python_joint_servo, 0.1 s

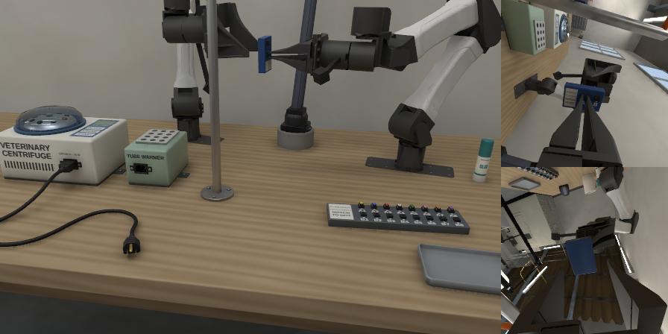R joints 27 -38 144 -20 27 6, 223 -46 274, 1 100 4, -100 1 4, 75. L joints 43 -40 152 -24 43 -88, 234 12 270, 0 -100 1, 3 1 100, 7. Camera 1070 279 382, -86 -33 -38, -36 93 0
right.servo_j([0.466, -0.668, 2.506, -0.347, 0.478, 0.109])
right.gripper.move(0.075)
left.servo_j([0.742, -0.690, 2.660, -0.411, 0.746, -1.534])
left.gripper.move(0.007)

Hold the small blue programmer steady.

right.servo_j([0.475, -0.666, 2.508, -0.350, 0.487, 0.113])
left.gripper.move(0.000)
